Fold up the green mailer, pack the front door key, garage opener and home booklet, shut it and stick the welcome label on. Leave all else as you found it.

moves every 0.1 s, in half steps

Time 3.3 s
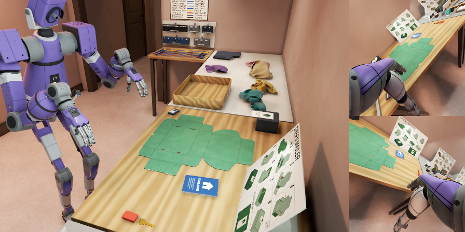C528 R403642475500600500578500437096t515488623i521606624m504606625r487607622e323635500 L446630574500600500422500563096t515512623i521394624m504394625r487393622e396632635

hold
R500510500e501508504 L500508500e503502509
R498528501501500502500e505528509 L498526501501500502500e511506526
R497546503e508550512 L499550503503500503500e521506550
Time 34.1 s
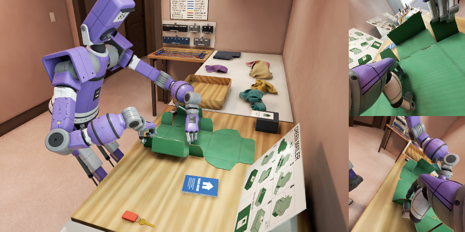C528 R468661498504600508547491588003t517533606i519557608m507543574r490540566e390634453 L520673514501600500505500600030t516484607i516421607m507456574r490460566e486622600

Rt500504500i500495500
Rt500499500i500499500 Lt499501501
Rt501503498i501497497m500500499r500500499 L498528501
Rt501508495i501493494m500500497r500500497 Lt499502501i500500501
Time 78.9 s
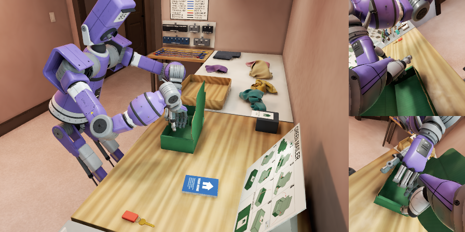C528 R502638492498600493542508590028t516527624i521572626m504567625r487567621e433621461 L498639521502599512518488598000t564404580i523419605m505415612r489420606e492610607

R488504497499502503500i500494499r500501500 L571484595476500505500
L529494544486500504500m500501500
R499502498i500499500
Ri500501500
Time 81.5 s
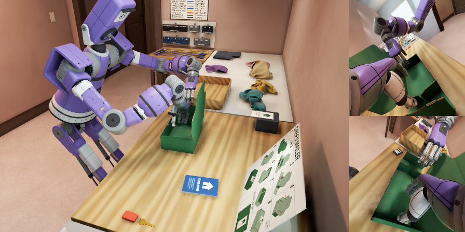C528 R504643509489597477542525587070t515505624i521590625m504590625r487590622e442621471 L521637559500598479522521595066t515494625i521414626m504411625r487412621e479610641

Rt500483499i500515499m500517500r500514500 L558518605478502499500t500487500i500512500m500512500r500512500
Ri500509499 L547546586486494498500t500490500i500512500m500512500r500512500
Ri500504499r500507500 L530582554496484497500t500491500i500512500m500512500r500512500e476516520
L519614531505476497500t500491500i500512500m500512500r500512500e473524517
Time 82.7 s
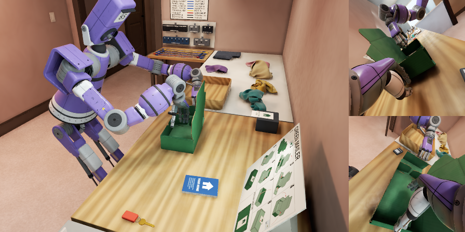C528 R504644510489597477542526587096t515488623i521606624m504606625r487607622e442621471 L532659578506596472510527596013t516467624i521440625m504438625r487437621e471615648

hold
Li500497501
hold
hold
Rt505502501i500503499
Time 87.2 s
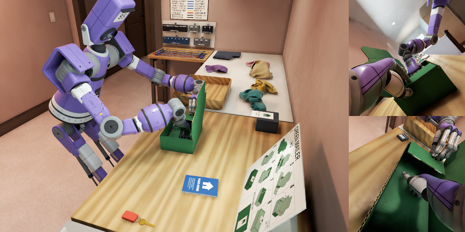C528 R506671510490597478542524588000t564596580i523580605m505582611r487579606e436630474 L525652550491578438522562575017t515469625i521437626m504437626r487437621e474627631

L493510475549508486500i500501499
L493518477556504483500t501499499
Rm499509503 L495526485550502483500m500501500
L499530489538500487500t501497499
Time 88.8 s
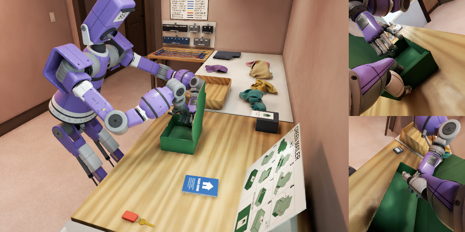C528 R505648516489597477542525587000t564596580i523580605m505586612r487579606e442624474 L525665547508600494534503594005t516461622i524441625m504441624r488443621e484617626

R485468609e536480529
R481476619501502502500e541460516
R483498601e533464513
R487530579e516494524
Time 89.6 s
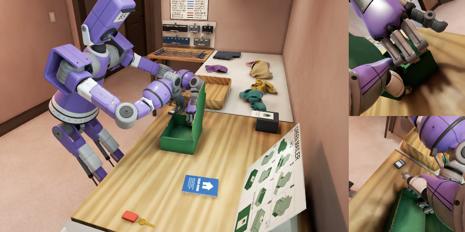C528 R500650543488597477543526587000t564596580i523580605m504584611r487579606e449620482 L525665547508600494534503594005t516461622i524441625m504441624r488443621e484617626

hold
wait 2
Lt502475489i496519491r501507497
R501500497
hold
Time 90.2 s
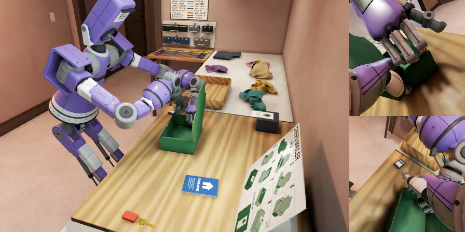C528 R500650542488597477543526587000t564596580i523580605m504584611r487579606e449620482 L525665547508600494534503594005t515461622i520441624m504441624r488443621e484617626

hold
hold
R501508497 L501510502
R499516494 L501512502
R499522489 L501514502
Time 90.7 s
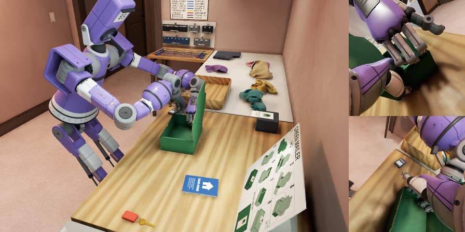C528 R500651542488597477543525587000t564596580i523580605m504584611r487579606e449620481 L524665547508600494534503594005t515461622i520441624m504441624r488443621e484617626

R499520489 L501516502
R498524486498500501500m500500501 L502518499t504477490r501507497
R497530484 L502518499
R498536481m500499503 L500520500
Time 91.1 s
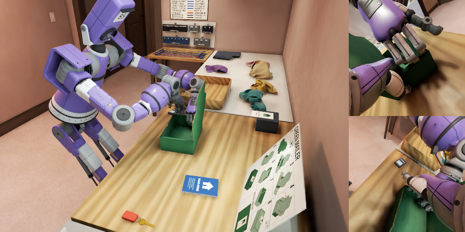C528 R500653541491598480543522588000t564596580i523580605m505585608r487579606e447622480 L525666547508600494534503594003t515460622i520442624m504442624r488444621e484618625

R497542479 L500522500
Rm500498505
Rm500498506
Rm500497506
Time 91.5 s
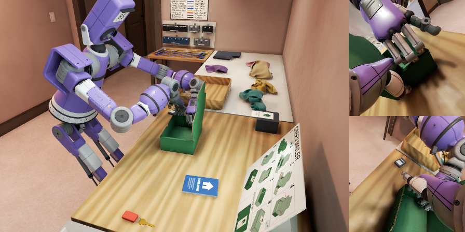C528 R500654540493598481543520588000t564596580i523580605m505586608r487579606e445623478 L524666547508599494534503594003t515460622i520442624m504442624r488444621e483618625

R497534484m499497507
Rm499496507
Rm499496507 L504502498500500500500
hold
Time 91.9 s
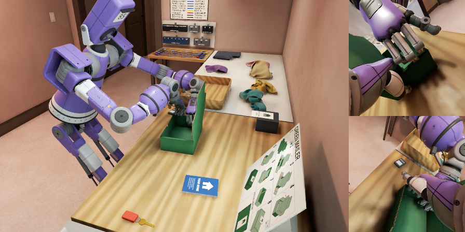C528 R500653540493598482542519589000t564596580i523580605m505585610r487579606e445623478 L524666547508599494534502594003t515461622i520442624m504442624r488444621e483618625

Rm499495506
hold
L504502498500500500500
Lt503478490i500517493r500507496
Rm499496505
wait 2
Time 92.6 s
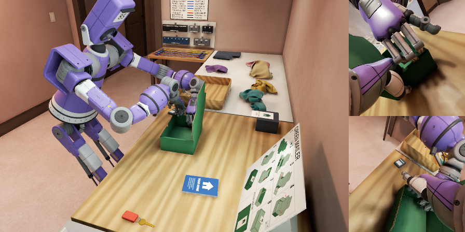C528 R500653540494598482542519589000t564596580i523580605m505584612r487579606e445623478 L525666547508599495535502594004t515461622i521442624m504443624r487444620e483618625

R498522492m498496504 Lt501488496i499509497m500504498r501503499
R501510497 Lt499500500i499500500m500501500r501500500
R501510497m499497502 Lt500501500i500499500m500499500r500499500
L502496499t500501500i500498500m500498500r500498500
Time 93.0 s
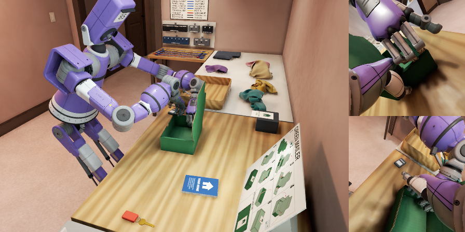C528 R500652541491598480542522588000t564596580i523580605m504582615r487579606e447622479 L525666547508600494535502594007t515463623i521440625m504441624r488443621e483618625

Rm499500500 L502456499499500503500t500501500i500498500m500497500r499498500
R499506494m500500499 L500410500500498504500t500499500i500501500m500500499r499500500
R498470490495504504500m500500499 L497384499499490503500t500502500i500498500m500497500r500497500
R496432482496508502500m500500498 L494384496496480502500m500498500
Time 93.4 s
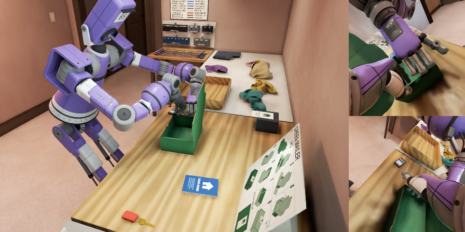C528 R500648539489597479543524587000t564596580i523580605m504582614r487579606e447621479 L524648547507600494530503595010t515464623i521439625m504439624r487441621e486613627

R480432448503516496500m500501498 L489392492494460501500t500504500m500497501r500495500
R464460409506526495500m500502498 L483404488492444502500t500505501i500498500m500497501r500495501e496468539
R454484383508530494500 L479412483490436502500t500505501i500498501
R453486376509532491500m501501499 L479412483488434503500m500498501
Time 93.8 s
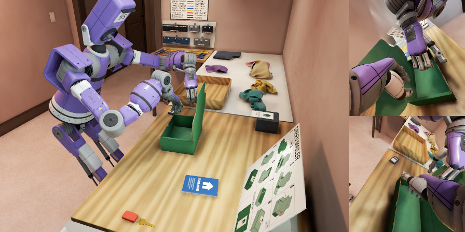C528 R493640521491598485559517579000t564596580i523580605m504584611r487579606e439620465 L521628544509599491491509599018t515469624i521436625m504436625r487435621e485606634

R453488376511534490500 L480412485488434503500t500503501r500499500
R452488379510534493500 L481412487488434503500i500499500
R452488379510532493500 L480412485488434503500
R451486377509532491500 L481412483487434501500
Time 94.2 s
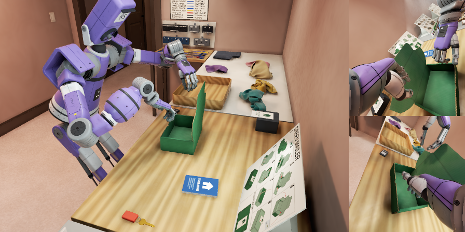C528 R483637496496600495577507563000t564596580i523580605m505584611r487579606e415620448 L517609541513598488447517583022t515472624i521435625m504435625r487435621e487600634

R452488379509532491500 L487416477489436501500
R455488386509530491500 L496424469491440500500
R472492427505520496500 L520442444495448498500
R490498474 L544460420496456497500
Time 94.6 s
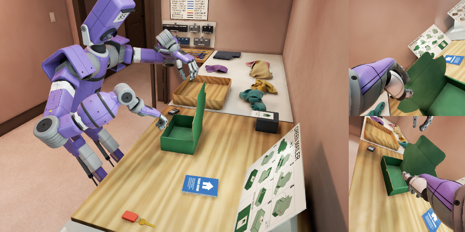C528 R475634477500600500588500548000t564596580i523580605m505584611r487579606e392613438 L519594533519598489419522554022t515472624i521435625m504435625r487435621e495593619

L561474400500464496500
L567480398501468493500e512460379
L543490431501480493500e503470428
Le500490471
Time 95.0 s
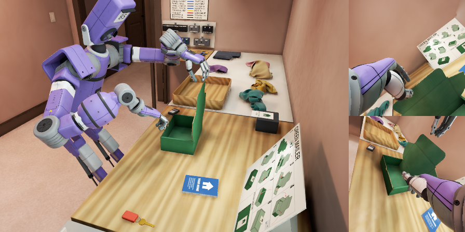C528 R476635477500600500588500548000t564596580i523580605m505584611r487579606e391612438 L529590516524597493411525538022t515472624i521435625m504435625r487435621e498585597

L504504498
hold
hold
hold
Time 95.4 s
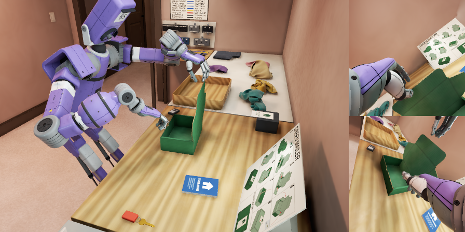C528 R476635477500600500587500548000t564596580i523580605m505584611r487579606e392613438 L530591516525597493411525538022t515472624i521435625m504435625r487435621e498585596

hold
L500504500
hold
hold
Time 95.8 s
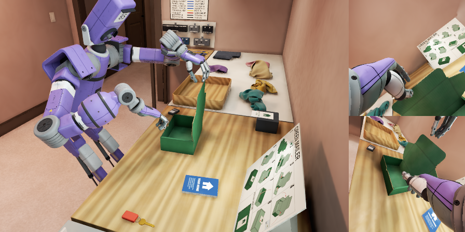C528 R476635477500600500587500548000t564596580i523580605m505584611r487579606e392613438 L530591516525597493411525538022t515472624i521435625m504435625r487435621e498586596

hold
Rt502498501i500501502
Rt511480513i499506511m500503503r500501502
Rt507449532i499515519m499509509r500507508
Rt481421542i498519517m499515512r501518513
Rt444413532i499515508m499515510r501521512
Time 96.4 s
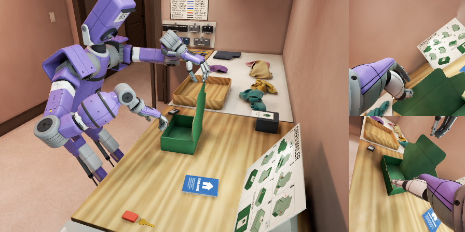C528 R476635477500600500587500548028t572552609i522597624m505593620r487587614e392613438 L529591516524597493411525538022t515472624i521435625m504435625r487435621e498586596

Rt449438515r501517507
Rt466467500i500504499m500507502
Rt489486497r500504501
Rt492494498r500504500
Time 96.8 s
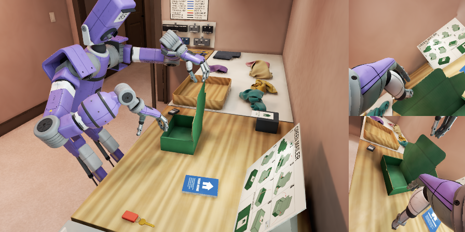C528 R476635477500600500587500548096t520491624i521603625m504605625r488604621e392613438 L529591516524597493411525538022t515472624i521435625m504435625r487435621e498586596

Rr500503500
Rt496509501i500494501m500493500r500493500 L504510498
Rt499512501i500488501m500488500r500487500 L512528497
Rt500512501i500489500m500487500r500488500 L515544495500498500500
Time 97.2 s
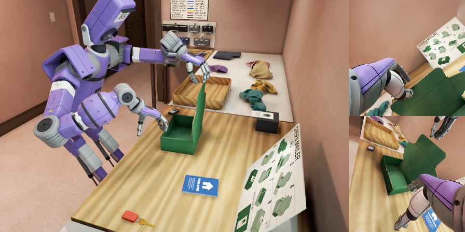C528 R476635477500600500587500548089t515495624i521598627m504600625r488599622e392613438 L530593516524597493411525538022t515472624i521435625m504435625r487435621e498587597

Rt500511500i500494499m500488500r500488500 L518548496
Rt500512500i500493499m500488500r500488500 L514538496t500495500i500505500m500505500r500505500
Rt500513500i500489500m500488500r500488500 L506518499
Rt500505500i500489500m500495500r500495500 Lt500495500i500505500m500505500
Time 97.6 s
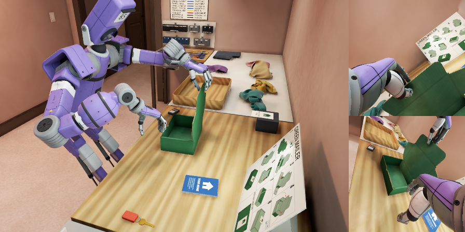C528 R476635477500600500587500548061t515509624i521587626m504584625r488584621e392613438 L533601515524597493411525537015t515468624i521438625m504438625r487438621e497591597

Rt500504500i500496500m500495500r500496500 Lt500495500i500505500m500505500r500505500
Rt500499500m500499500 Lt500496500i500505500m500505500r500505500
Rt500508500i500497500m500497500 Lt500496500i500505500m500505500r500505500
Rt500501500i500498500 Lt500495500i500506500m500506500r500505500
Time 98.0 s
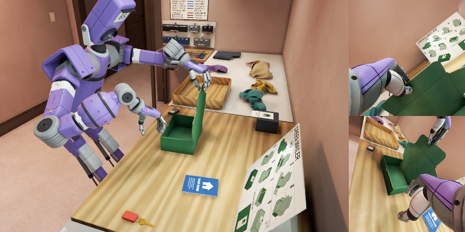C528 R476635477500600500587500548054t515513624i521582626m504580625r488581621e392613438 L533601515525597493411525537005t515464625i521444626m504444626r487444622e497591597

Rt500505500i500496500m500498500 Lt500495500i500506500m500505500r500505500
Rt500499500i500499500m499500500 Lt500498500i500504500m500502500r500505500
Rt500499500 Lt501490496i499506497m500502498r501505500
Lt502479491i499511494m501504497
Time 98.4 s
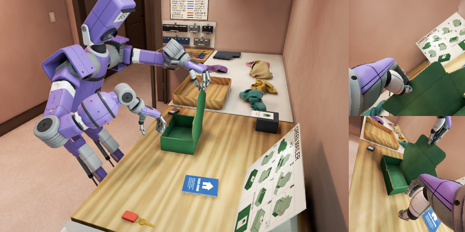C528 R476635477500600500587500548049t515515625i521579626m504579625r488580621e392613438 L533601515525597493411526537000t515462625i521447626m504448626r487449622e497591597

Lt503471486i499515492m501507496r501504498
Rm501500500 L492502502498500490500t503473487r501505497
L477506507493500472500i498517493m500508496
L463512511488500455500e495528536
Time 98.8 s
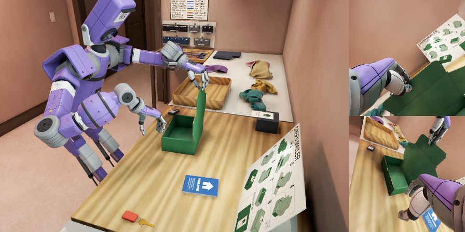C528 R476635477500600500587500548050t515514624i521579626m504579625r488580621e392613438 L531601516533594491413534537000t517460624i525447625m504448625r488450622e497593599

L455518512485500445500m500507497
L452528511483500441500t500474488i493516492
L452544511483500440500
L458560509484500439500i492517491m501507496e478564524
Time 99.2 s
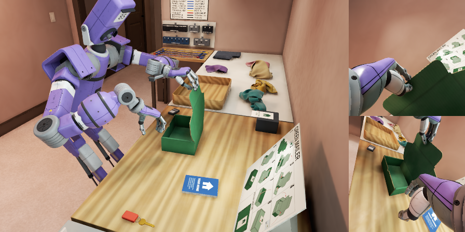C528 R476635477500600500587500548050t515514624i521579626m504579625r488580621e391613438 L523603518568570481436571529000t518459624i527447626m503448625r488449622e494602607

L468574506486500442500t501474488i492515493r501504498e475562518
L482582504486500447500e474560510
L494582501488500451500e475556503
L498566501491500462500t501487495i501510496m501505498r500502499
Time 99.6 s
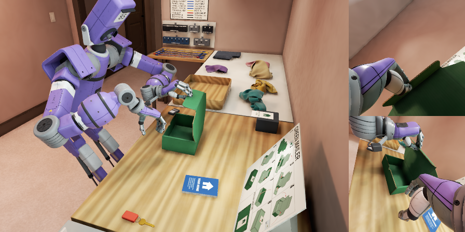C528 R476635477500600500587500548050t515514624i521579626m504579625r488580621e391613438 L518615519590536475469593521000t517459624i518446625m504447625r488449621e490614609

L500538500496500482500t500499500i504501500m500501500r500499500
Lt500500499i504499500m500500501
Lt500500499i503499500m500499500r500497500
Lt500500499i501499500m500499500r500497500
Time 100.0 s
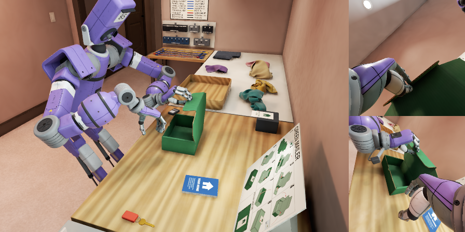C528 R476635477500600500587500548050t515514624i521579626m504579625r488580621e392613438 L518618519593527474477596519003t517462624i522442626m504444626r488448622e488617609

Lt500501499i501499499m500498499r500497500
Lt499506500i500496499m500494499r500491500
L504504498t498506501i499496499m500494499
Lm501495499r500494500
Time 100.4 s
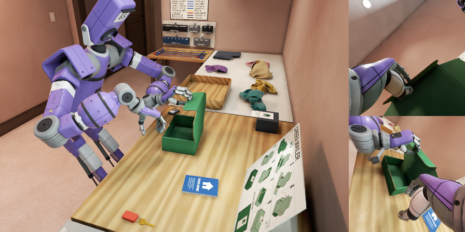C528 R476635477500600500587500548050t515514624i521579626m504579625r488580621e392613438 L518619519593528474477595519013t517466624i522437626m504439625r488440621e488617609

Li498500499m501497500
L500490500504500509500t499506500i498496499m501493500r500494500
L495468503507500523500t500511500i498490498m500487499r500489500
L495448503510500535500t500516500i499484498m500482499r500486500
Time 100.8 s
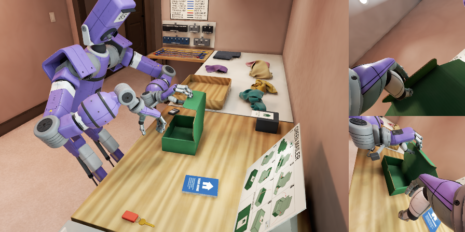C528 R476635477500600500587500548050t515514624i521579626m504579625r488580621e392613438 L518616519590535475470593521026t515472624i520430625m505431625r488433621e489615609

L498440501512500543500t500518500i499479498m500484500r500483500e521456492
L492432502514500549500t500519500i500480500m500486501r500482500e525448482
L474426506516500552500t500519500i501485501m500486501r500482500e523446469
L468438506513500542500t500519500i501490502m500484501r500484500e518456467
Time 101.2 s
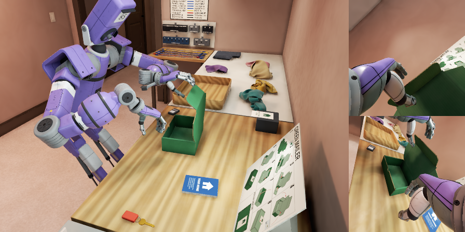C528 R476635477500600500587500548050t515514624i521579626m504579625r488580621e392613438 L515604520573565480441576528070t515494625i520406624m504411625r488412622e493606606

L480468505506500522500t500518498i501491501m500483500r500482500
L495494503i501493500
Li501494499
hold
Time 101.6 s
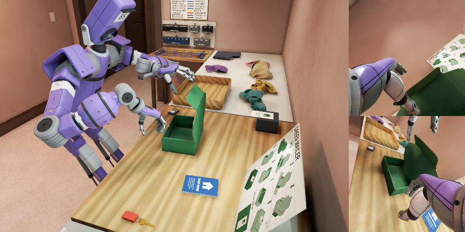C528 R476635477500600500587500548050t515514624i521579626m504579625r488580621e391613438 L512600521567572481434569530096t515511623i521396625m504395625r488394622e495603604

Lr500499500
hold
hold
hold
L500500500
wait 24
R475506452501476502500 L510510549515520526500t500489502i500509501m500505500r500505500
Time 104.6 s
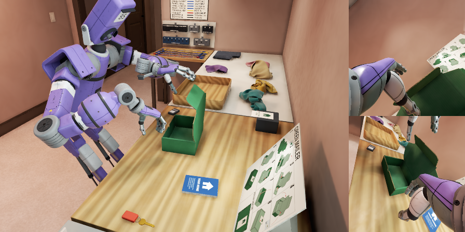C528 R475635477500600500587500550050t515514624i521579626m504579625r488580621e391613438 L512600521565573481433567532096t515512623i521395624m504394625r488393622e495603604

R451508406501454502500 L516520599525542548500t500484502i500514501m500511500r500511500e471508655
R440506382502444499500 L513522631517558545500t500483501i500514501m500512500r500511500e429534701
R438506379500442500500 L510528634504564531500t500488500i500512500m500512500r500511500e390534707
R436508373500440500500 L512528634500552520500t500496500i500505500m500511500r500511500e376488696
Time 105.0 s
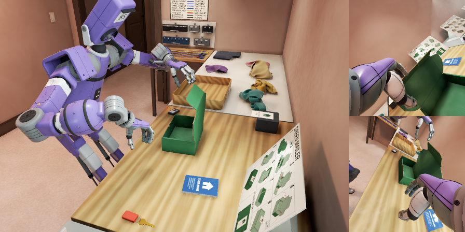C528 R463636452500600500560500580050t515514624i521579626m504579625r488580621e380604435 L513606547532590471438543565068t515493624i521412626m504408625r488407622e482607640

R438508379500442500500 L513530631502534514500t500497500i500504500m500505500r500504500
R458504420500462500500 L514534628504516509500i500499500m500501500r500505500
R484502470499484503500 L514540628506506508500t500493500i500502500r500503500
L514544628506500508500t500499500m500502500r500501500
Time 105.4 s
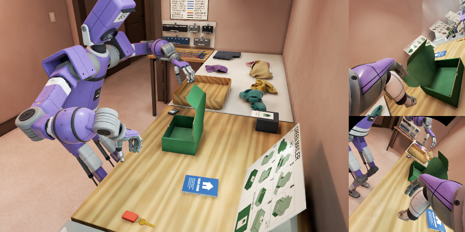C528 R456637439500600501541499591050t515514624i521579626m504579625r488580621e381602435 L515614574522593471443536573062t515490625i521414625m504412625r488413622e457587669

L515542626505498506500t500496500i500503500r500501500e412342535
L516540623506496504500t500503500i500501500r500501500e431390513
L518538627506496504500e443450509
L516542627507496506500i500499500e450500515
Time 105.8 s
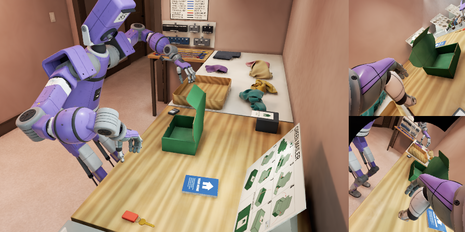C528 R456637439500600501541500591050t515514624i521579626m504579625r488580621e381602435 L519624604519595476439531573062t515491625i521415625m504414625r488414622e438564675

L515542626505498506500e458518515
R500500500 L512544625507498506500
L512544620507498506500
L509530584
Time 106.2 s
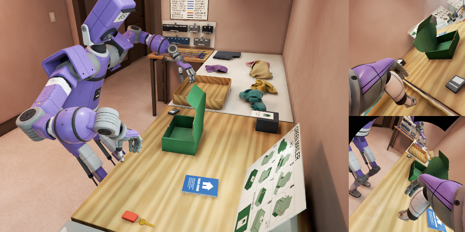C528 R456637439500600500541500591050t515514624i521579626m504579625r488580621e381602435 L521632627517596480437526573062t515492625i521415625m504414625r488414622e434567676

L503512534
hold
L499500498
hold
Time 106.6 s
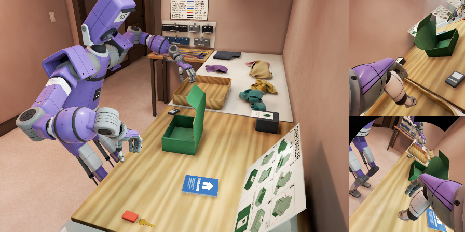C528 R456637439500600500541500591050t515514624i521579626m504579625r488580621e381602435 L521632629516597480437526573062t515492625i521415625m504414625r488414622e434568677

B502497500
B505492500
B509485500
B512479499
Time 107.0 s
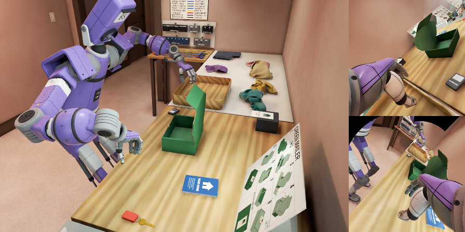C528 R457637434500600500541500591050t515514624i521579626m504579625r488580621e382602431 L522633624516597480437526573062t515492625i521415625m504414625r488414622e434568673

B516474499
B518469499
B520466500
B522464500
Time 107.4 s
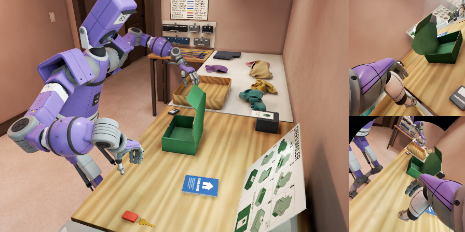C528 R460637419500600500541500591050t515514624i521579626m504579625r488580621e385602417 L525632609516597480437526573062t515492625i521415625m504414625r488414622e437568659

B522464499
B521465499
B519469499
B517472500
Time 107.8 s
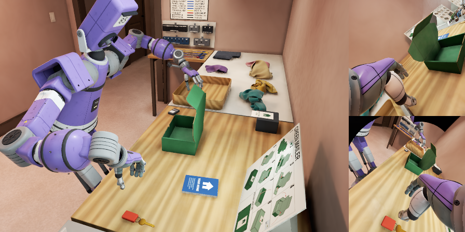C528 R463637403500600501541500591050t515514624i521579626m504579625r488580621e388602401 L529632592516597480437526574062t515492625i521415625m504414625r488414622e441568642

B513477499
B510483500
B506490500
hold
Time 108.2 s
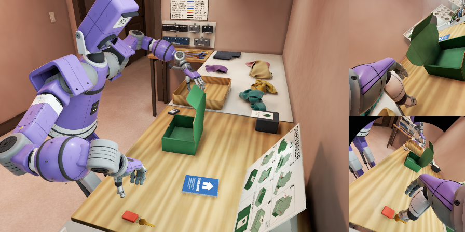C528 R464637395500600501541500591050t515514624i521579626m504579625r488580621e390602392 L530632584516597480437525574062t515492625i521415625m504414625r488414622e443568634

hold
hold
hold
hold
